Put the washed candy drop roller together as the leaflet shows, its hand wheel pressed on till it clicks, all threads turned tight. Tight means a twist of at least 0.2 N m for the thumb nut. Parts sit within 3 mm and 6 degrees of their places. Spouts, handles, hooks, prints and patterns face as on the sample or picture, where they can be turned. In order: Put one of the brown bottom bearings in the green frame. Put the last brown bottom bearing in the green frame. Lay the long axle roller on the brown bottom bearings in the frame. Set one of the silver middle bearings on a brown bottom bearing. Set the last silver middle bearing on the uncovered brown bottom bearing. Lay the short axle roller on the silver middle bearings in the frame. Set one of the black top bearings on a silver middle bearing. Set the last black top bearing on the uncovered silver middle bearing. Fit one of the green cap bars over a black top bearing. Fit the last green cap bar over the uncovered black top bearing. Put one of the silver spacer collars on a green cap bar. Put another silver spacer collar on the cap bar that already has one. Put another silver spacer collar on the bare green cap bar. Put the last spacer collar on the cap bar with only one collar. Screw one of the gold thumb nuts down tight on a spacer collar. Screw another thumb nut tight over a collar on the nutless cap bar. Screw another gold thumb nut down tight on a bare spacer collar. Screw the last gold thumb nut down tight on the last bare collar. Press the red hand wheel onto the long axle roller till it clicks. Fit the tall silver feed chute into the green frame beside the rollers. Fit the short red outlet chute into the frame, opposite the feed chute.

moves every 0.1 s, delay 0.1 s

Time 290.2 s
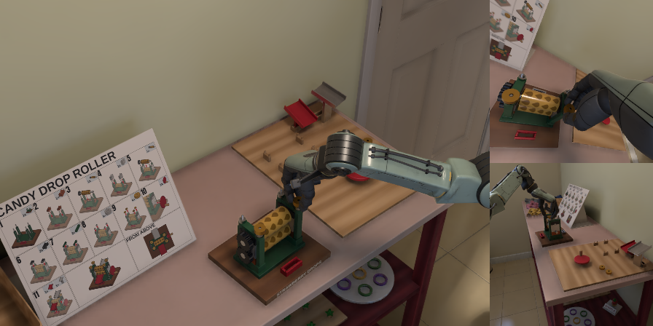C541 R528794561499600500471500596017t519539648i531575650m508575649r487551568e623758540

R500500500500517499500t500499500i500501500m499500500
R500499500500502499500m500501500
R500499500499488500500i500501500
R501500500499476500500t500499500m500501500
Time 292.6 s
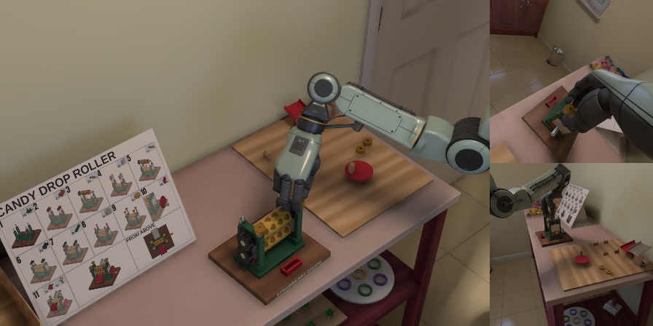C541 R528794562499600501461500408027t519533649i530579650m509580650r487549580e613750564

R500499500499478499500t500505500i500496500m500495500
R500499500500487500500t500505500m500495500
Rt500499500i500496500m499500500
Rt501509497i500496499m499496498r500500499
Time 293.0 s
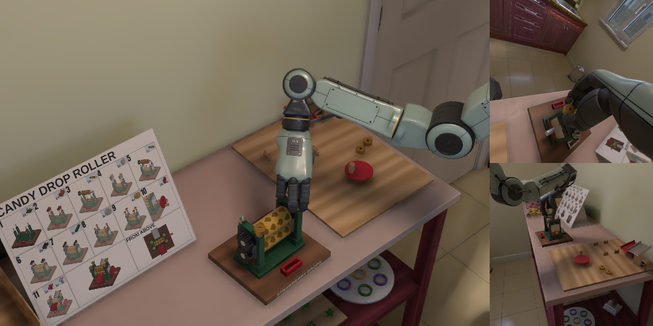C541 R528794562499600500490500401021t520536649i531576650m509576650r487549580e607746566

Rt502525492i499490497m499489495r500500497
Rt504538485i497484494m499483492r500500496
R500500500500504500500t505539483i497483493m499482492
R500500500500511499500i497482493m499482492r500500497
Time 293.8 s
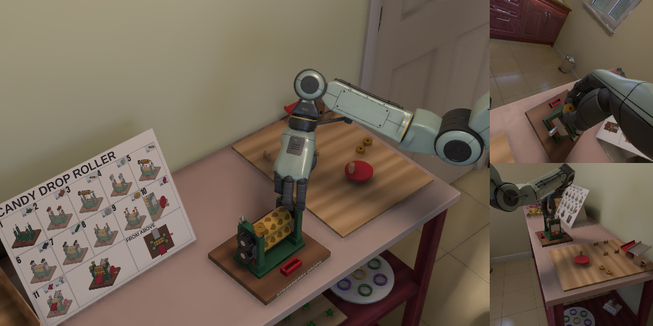C541 R528794562501600501455501411015t519539648i532575650m508573649r487549573e618754563

R502500499500536500500t503524491i497488496m500490496r500501497
R501501498500536500500t502521493i497489496m500491496r500501497
R501500498500536500500t502519494i498490497m500492497
R501500498501535500500t502518494m500493497r500501498
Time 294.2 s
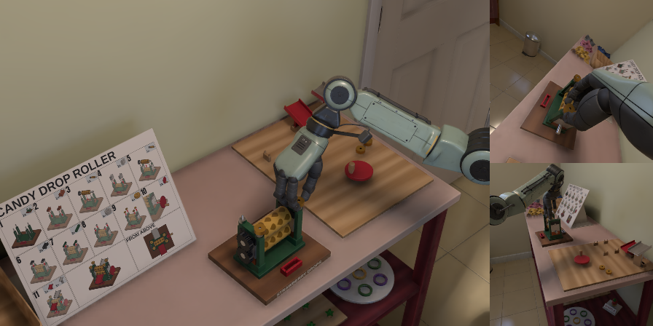C541 R528794562501600500415500448016t519539648i531575650m508573649r487550569e631761556

R501501499501535501500r500501499
R501500499500534501500t503520494m500492497
R500500498500534500500t503522493i497489496m500491496
R500500498501533500500t503523492i497487496m500489496
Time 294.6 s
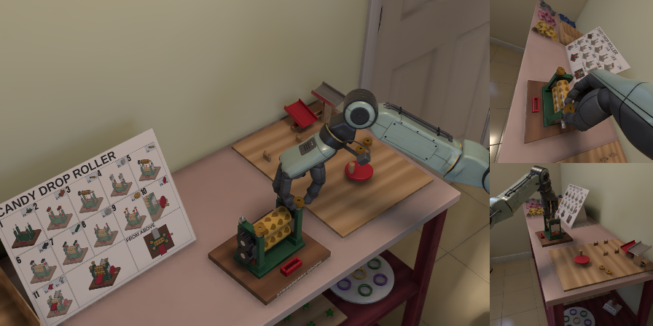C541 R529794562500600499400500498016t519539648i532575650m507574649r487551568e639764550

R500500498501532500500m500490496
R500500498501533500500t504524492
R500500499501534500500
R500500499500535500500
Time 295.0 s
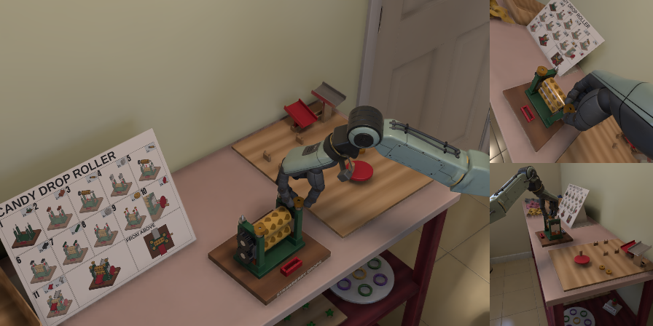C541 R529794561500600500412500547016t519539648i531575650m507573649r487551568e638764546

R499500499500535500500t503522492
R499500499501536499500
R499500499501536499500t503521493i497488496m500491497
R499500499500536500500
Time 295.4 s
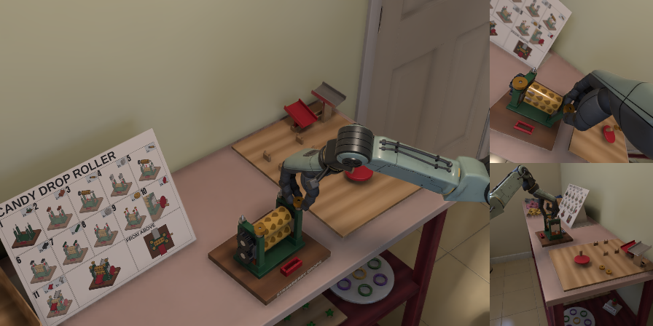C541 R529794561500600500449500586016t519539648i531575650m507573649r487551568e629760542

R499500499500533500500t502514496i498492498m500494498
R499500499501525499500t500503499i500498499m500499499
R499500500500515499500t500499500i501500500m500500499
R500500500500500499500i500501500m500501500
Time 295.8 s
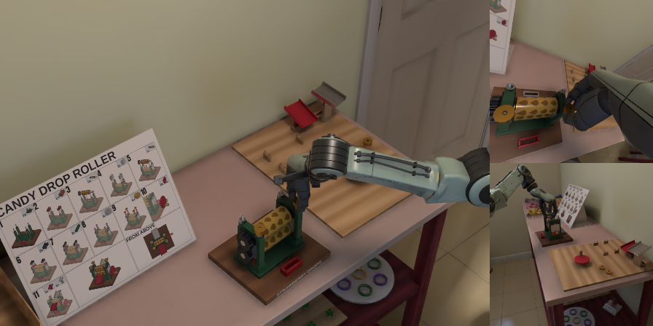C541 R528794561500600500489500599018t519538648i531576650m507574650r487551568e619756540

R500500500500486499500t501500500i500501500
R500500500500475500500t501500500i500501500m500501500
R501500500500468500500t500497500i500503500m500503500
R501500501500465500500
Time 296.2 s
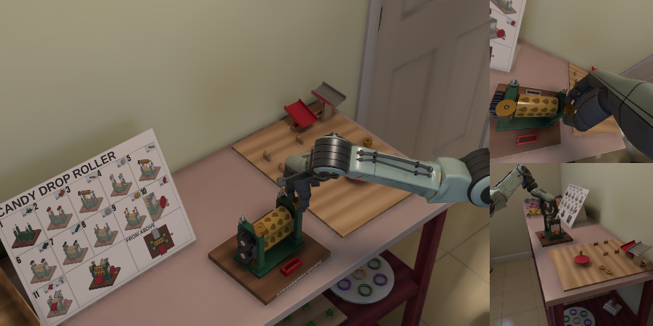C541 R528794561501600500464500593021t520537649i531578650m507576650r487551568e627760542

R500500501499464501500
R500500501499465501500i499500500m501501500r500499503
R501500501500465501500t500499500r500499506
R501500501500466500500i500499500r500499506
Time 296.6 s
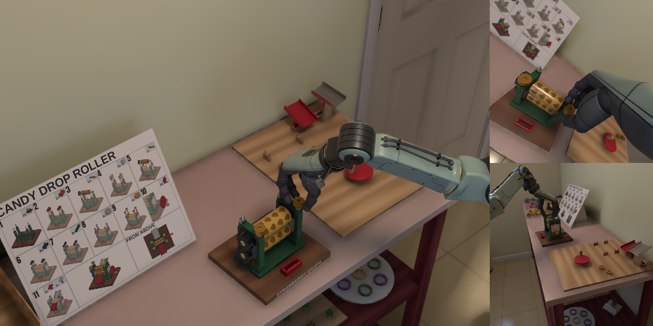C541 R528794561501600500421500561026t519534648i531580650m507579650r487551569e638763546

R501500501499467500500r500499507
R500500501499468500500r500499506
R500501501499468500500r500499505
R500501501499467500500
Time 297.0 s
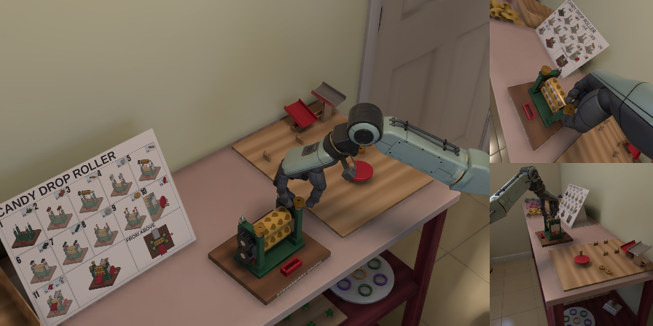C541 R529794561501600501401501514026t519533648i531579650m508579650r487549578e639764550

R500500501499467500500r500499501
R500500501499466500500
R500500501500465500500
R499500501500465500500
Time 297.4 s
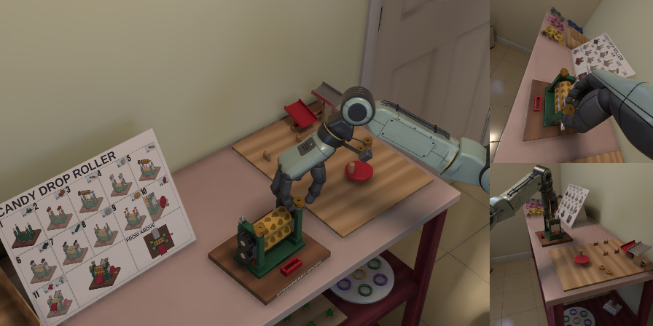C541 R529794562500600501407500462026t519533649i531579650m508579650r487548580e632761556

R499500500499465499500
R499500501499465499500
R500500501500465499500
R500500500500465499500
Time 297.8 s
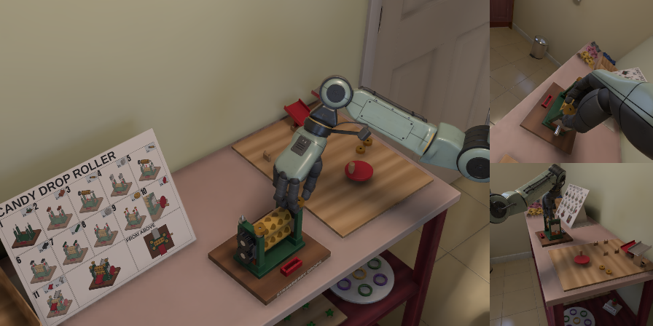C541 R528794562499600501440500420026t519533649i531579650m508579650r487548580e620755562

R500500500500465499500t500501500i500498500m500499500
R499499500500472499500t500504500i500494500m500496500
R499499500499480499500t500505500i500494500m500495500
R500500500500489499500m500495500
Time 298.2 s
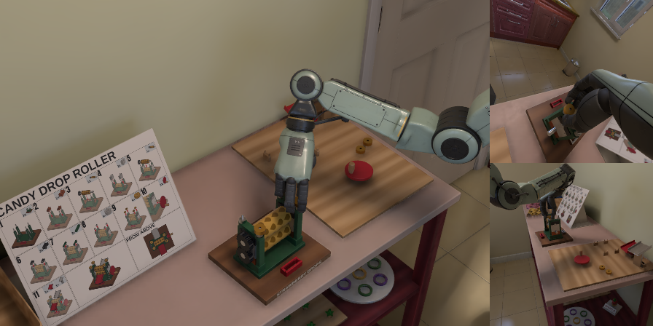C541 R528794562500600500483500401022t519535649i531576650m508576650r487548580e608746565

Rt501510497i499494498m500496498r500500499
R501500500500500500500t502524491i497486495m500491495r500500497
Rt503528489i497485494m500489494r500500496
R500499500t502523492i498487495m500491496
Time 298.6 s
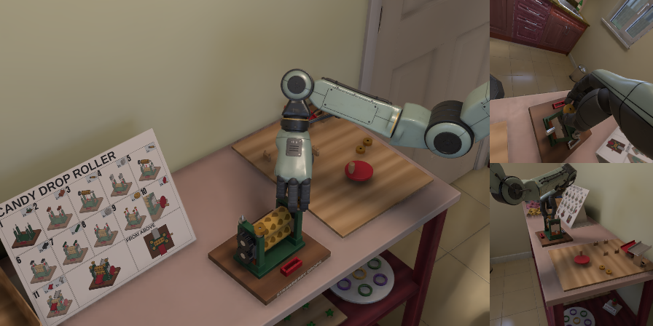C541 R528794562500600500489500401017t519538648i531574650m508574649r487548578e607746566

R501499500500505500500t503524492i498486495m499490496r500500497
R501499500500513500500r500500497
R501499500500522501500r500500497
R501499500500530501500t504523492r500501497
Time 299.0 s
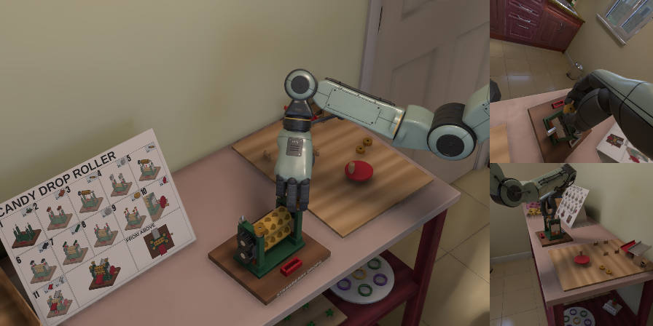C541 R528794562501600500475500403016t519538648i531574650m507574649r487548573e612750564

R502499500500534500500t504524492m500490496r500501497
R501499500500535500500t504526490i497485495m500488495r500501497
R501499500500535500500t505529489i497483494m500487494r500501497
R501499499500535501500t505530488m500486494
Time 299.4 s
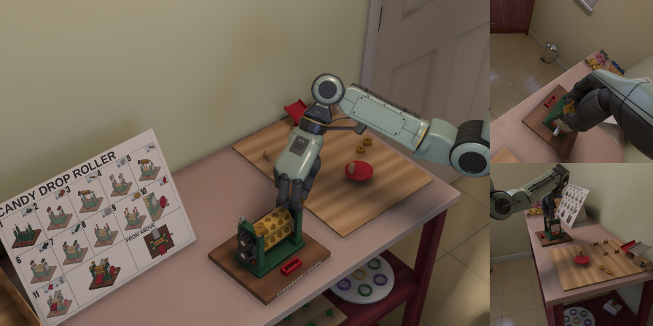C541 R528794562501600500430500428016t518538648i531574650m508574649r487549570e626758559

R501499499501536501500t505529489r500501498
R501499499501535500500t505528490m499487495r500502499
R501499499500534500500t505527491i497485495
R501499499500534500500t505525491i497486495m499488495
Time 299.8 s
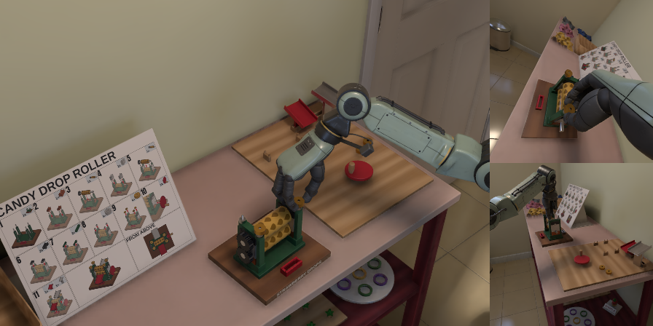C541 R528794562500600500403500475016t518539648i532574650m507574649r487551567e637763553

R501499499501533500500t505523492m500489495
R501499499501532500500t505520493i497487496m500490496
R501499499501532500500t504519494i497488496m500491496
R501499499501533500500
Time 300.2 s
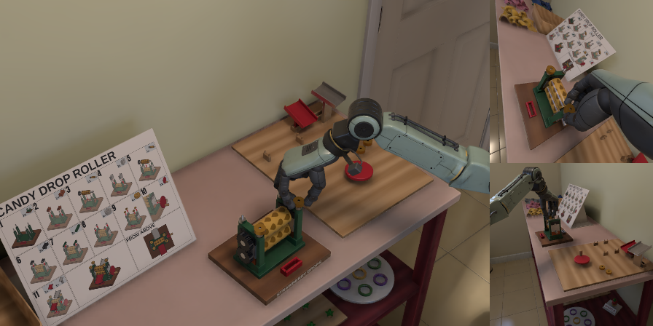C541 R529794561500600499403500525016t519539648i531574650m507574649r487552567e640764548

R500500499501534499500t504518494
R500500499500535499500t504519494
R500499499500535499500t504520493i498486495
R500499499501535499500t503522492m500490496
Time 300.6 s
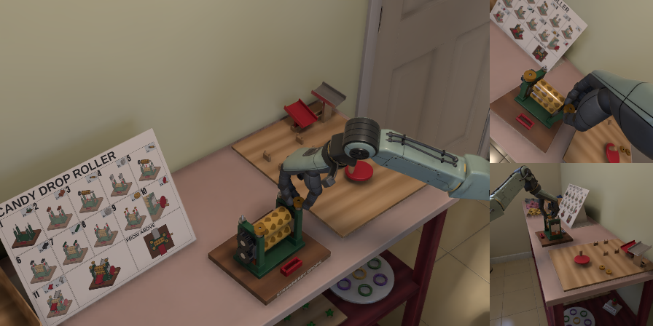C541 R529794561499600499430500571017t520538648i531575650m507574649r487552567e634762544

R500499498501535499500t503523492i498485495
R500499499500535499500t504524492
R500499499500531499500t502513497i498492498m500494498
R500499499501524499500t501501500i499500500m500499500
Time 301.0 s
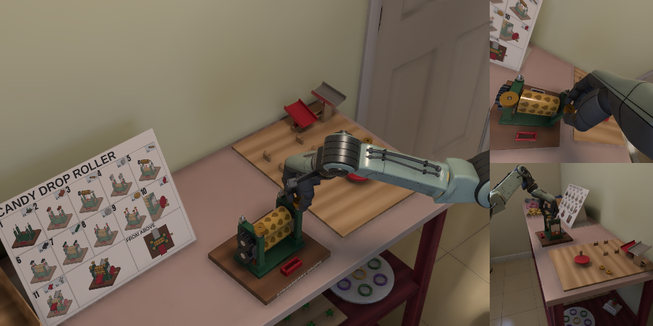C541 R528794561499600500481500598016t519538648i532574650m508574649r487552567e622757540

R500499499500512499500t501499500i500501500m500500499
R500499499500497499500m500500499
R501499500500483499500t501499499i500500499m500500499
R501500500500472499500t500499500i500501500m500501500
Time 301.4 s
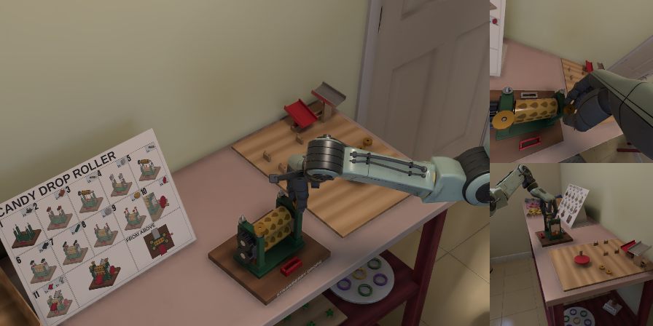C541 R528794561500600500484500599020t519537648i532576651m508576649r487552567e622757540

R501500500500467500500t500497500i499503500m500502500
R501500500500465500500m500503500
R501501500500465500500t500499500
R501501501500465501500m500501500
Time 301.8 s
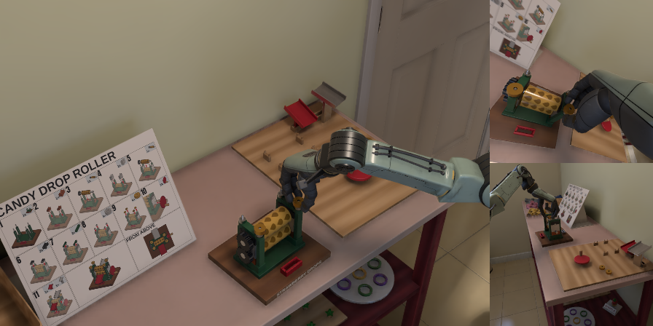C541 R529794561501600500438500578026t519534648i531579650m508579649r487552567e634762544

R501500501499465501500r500498505
R501500501499466500500t500499500r500499506
R500500501500467500500r500499506
R500501501500468500500r500499506
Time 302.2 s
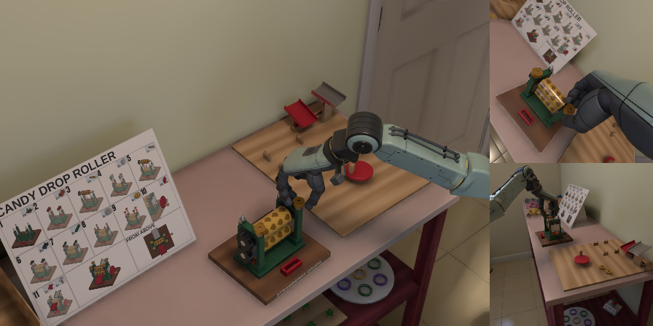C541 R529794561500600500407500536026t519534648i531579650m508579649r487550572e640764548

R500500501499468500500r500498505
R500500501499467500500r500498504
R500500501499466500500r500499503
R500501501499466500500
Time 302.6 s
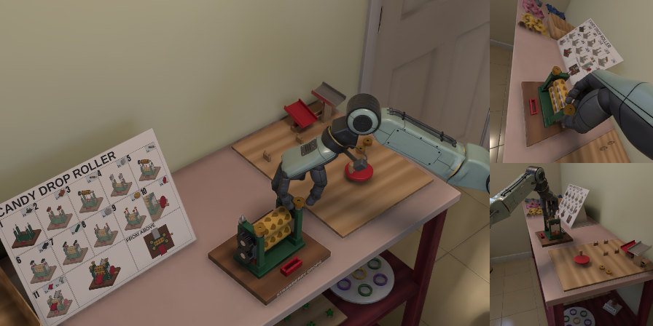C541 R529794561500600501401500485027t519533648i531579650m508579649r487548578e637763553

R499500501499466500500
R499500501500465500500
R500500501500465499500
R500500501500465499500
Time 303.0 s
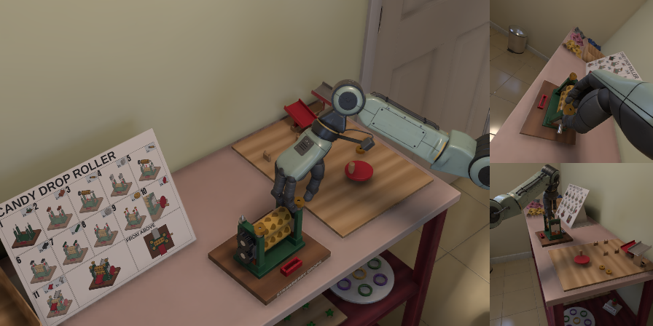C541 R528794562499600501422500437027t519533648i531579650m508579649r487548580e626758559

R499500501499464499500
R499500500499465499500
R500500500500467499500i500497500
R500500500500473499500t500504501i500493500m501496501
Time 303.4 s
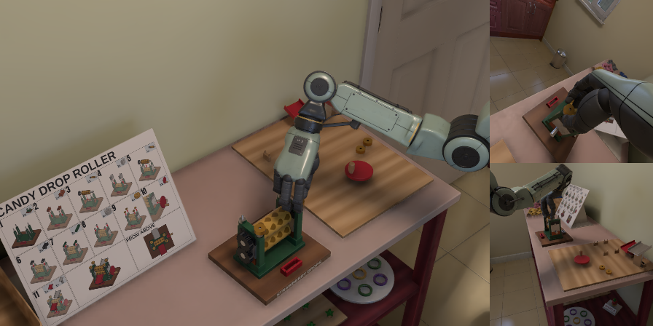C541 R528794562499600500466500406027t519533648i531579650m508579649r487548580e612749565

R500499500500482500500
R500499500500491500500t500504500i500498499m500495500
Rt500507498i499494498m500497498
Rt502520493i498488496m499492496r500500497
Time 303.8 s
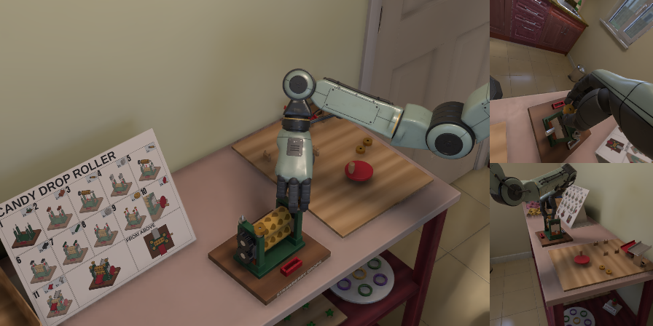C541 R528794562500600500490500401021t519535649i531575650m508576650r487548580e607746566

Rt502524492i498486496m499490495r500500496
R500499500500501500500
R501499500500507500500m500490496r500500496
R501499500501514500500
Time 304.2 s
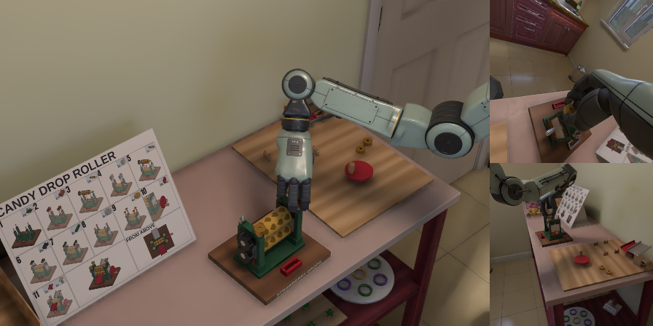C541 R528794562500600500487500401017t519538648i532573650m508574649r487548576e608747565

R501500500501524500500t503521493m500492497r500500497
R501500500500532500500t504520493r500501497
R501499500500534500500t504521493r500501497
R501500500500535500500t504523493i497487496m500491497r500501497
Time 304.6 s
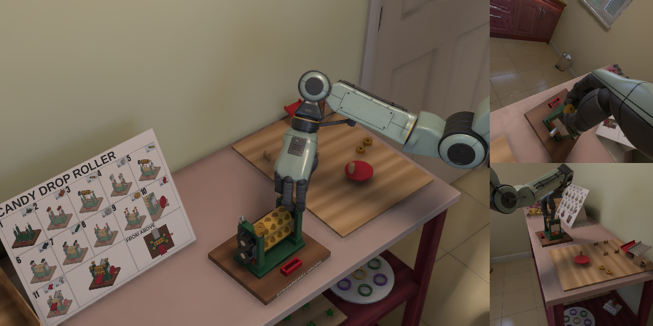C541 R528794562501600500450500414017t518538648i532573650m508574649r487549572e620755562

R501500500500535501500t505524492i497486495m500489496r500501497
R501500500501535501500t505525491
R501500499501535500500t504523492m499490496r500501498
R501500499500535500500t504522493i496487496r499502499
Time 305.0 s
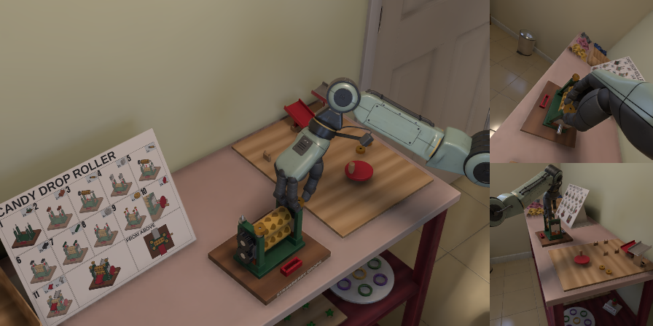C541 R528794562500600500412500452016t519538648i532573650m508575649r487550568e633761555

R501500499500534500500t504521493m500491496
R501500499501534500500t504520494i497488496
R501500499501533500500t504519494m500492497
R501500499501532500500t504518494
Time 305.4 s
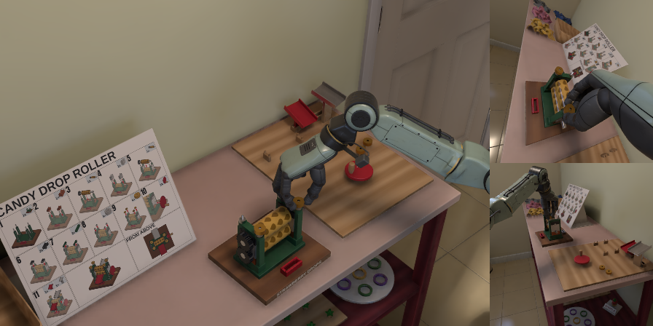C541 R529794561500600500400500504017t519538648i531574651m508575649r486552567e640764550

R501500499501532499500
R501500499501533499500i497488496
R501500499501534499500
R501500499500535499500t503519494i497487496
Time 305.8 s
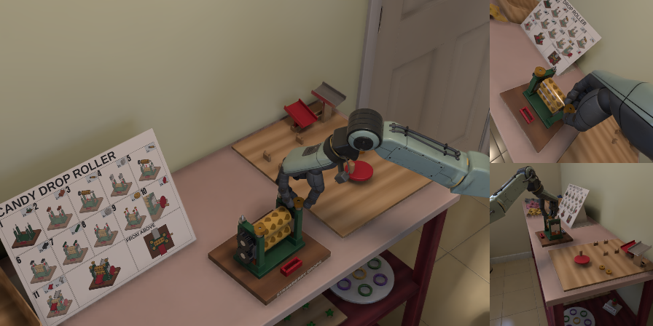C541 R529794561500600500414500552017t520538648i531574651m508575649r486552568e638764546

R500500499500535499500
R500500499501535499500t503520494i497486495
R500500499501535499500
R500500499500535499500t502519494
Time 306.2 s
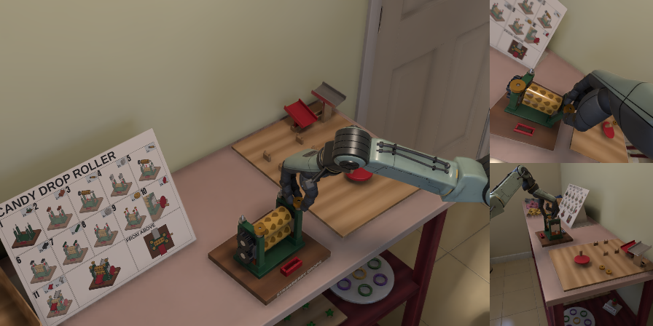C541 R528794561499600500454500589017t520538648i531574651m508574649r486552568e628760542

R500499499500530499500t501509497i499494498m500496498
R500499499500521499500t501500500i501500500m500500501
R501499499500508499500t501500500i500501500m500501500
R501499499500494499500t501500500
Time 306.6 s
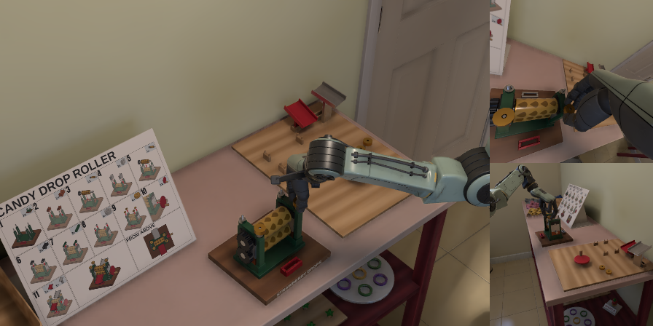C541 R528794561500600501491499600020t520536649i532575651m508576650r486552568e619756540

R501500500500481500500t500499500i499501500m500500499
R501500500499471500500t500498500i499501500m500501500
R501500500499466500500t500496500i500503500m500503500
R500500501500465500500t500498500
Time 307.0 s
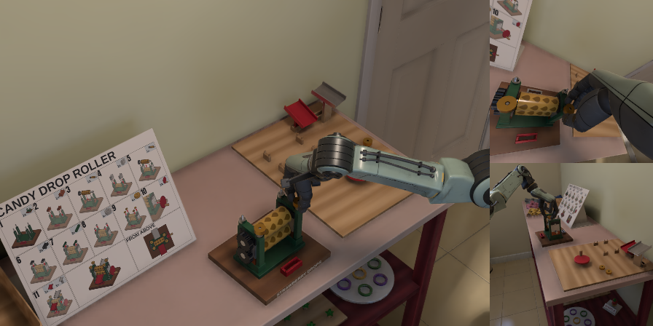C541 R528794561501600500459500591023t520535648i531578651m508577650r486552568e629760542

R500500501500464501500
R501500500500464501500i500501500r500499503
R501500501500466501500i500501499r500499506
R500500501499466500500i500500499r500499506
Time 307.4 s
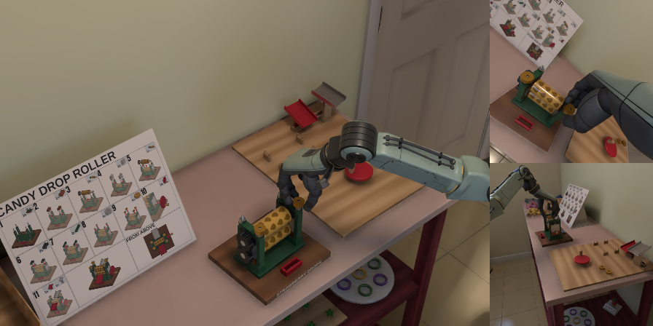C541 R529794561501600501417500556027t520533648i531580651m508579650r486551569e638764546

R500500501499467500500m501500500r501499506
R500500501499468501500r501498505
R500500501499468500500r500498505
R500500501500467500500i500499500r500499503
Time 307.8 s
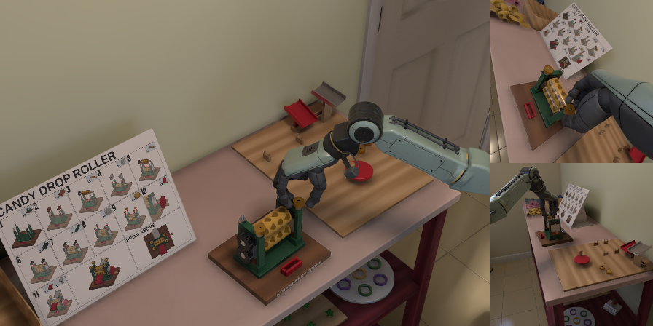C541 R529794561500600500400500509027t520533648i531580650m508579650r487549577e639764550

R500500501499467500500
R499500501499466500500r500500501
R499500501500465500500
R500500501500465499500
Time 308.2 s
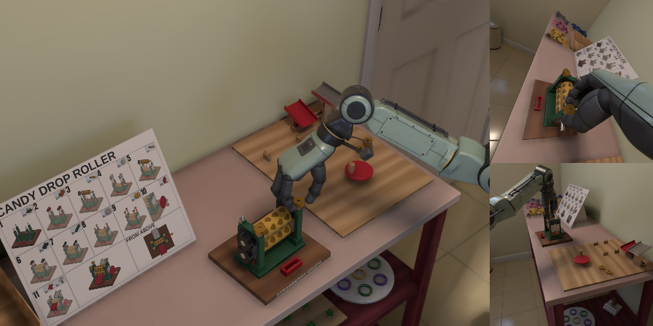C541 R528794561500600501410500457026t520533648i531579650m508579650r487549580e631761556

R500500501499465499500
R499500501499465499500
R499500501500465499500
R499500501500465499500
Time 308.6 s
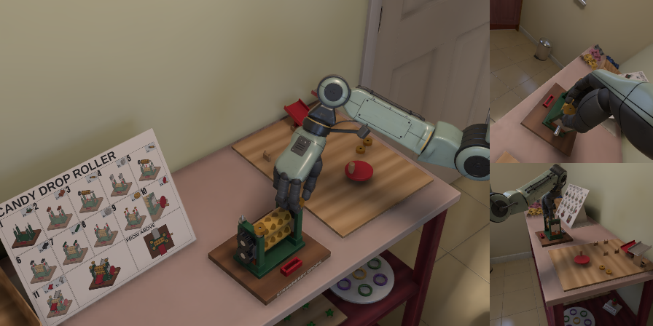C541 R528794562500600501445500417026t520534648i531579650m508579650r486549580e618754562

R500499500499468499500t500502500i500498500m500497500
R500499500499475499500t500504500i500495500m500495500
R500500500500483500500m500495500
R500500500500492500500t499504500i500496500m500496500
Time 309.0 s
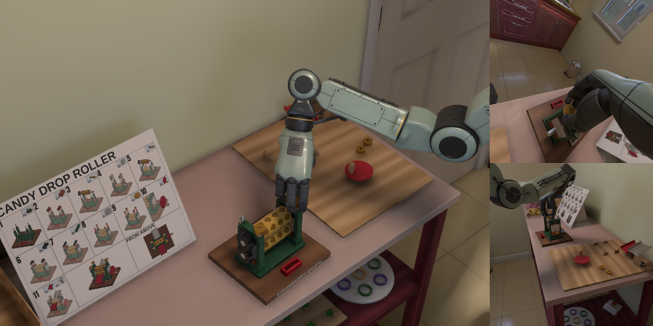C541 R528794562500600500486500401021t520536649i531576650m508576650r486549580e607746565

Rt500509498i499495499m499496498r500500499
Rt502524492i498488496m499489495r500500497
Rt504535485i497483493m499484492r500500496
R500499500500502500500t503530488i497485494m499486494
